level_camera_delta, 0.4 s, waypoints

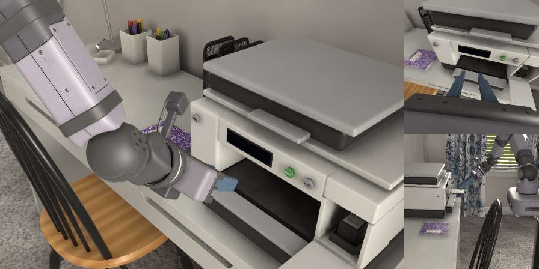R 30 443 571, 47 62 63, 76 7 -64, 39. Camera 604, 0 53 85, 100 0 0

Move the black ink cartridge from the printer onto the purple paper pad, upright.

R634531406524516469500
